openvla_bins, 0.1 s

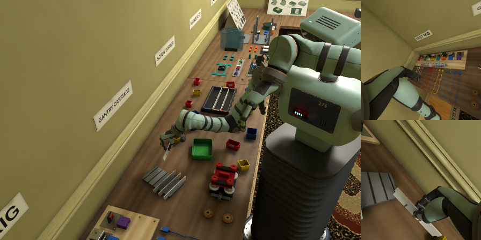R -61 136 1332, 4 81 59, -97 -11 23, 0, tips 13 33 104, 20 44 106, 6 44 106. L 202 -3 784, 5 80 59, 76 -42 50, 81, tips 13 10 103, 18 -89 104, 3 -90 105. Base. Camera 985, -4 -80 -59

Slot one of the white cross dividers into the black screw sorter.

134 115 145 127 114 118 0 128 128 128 128 128 128 128 128 128 128 128 128 128 128 128 255 128 128 128 128 128 128 128 128 128 128 128 128
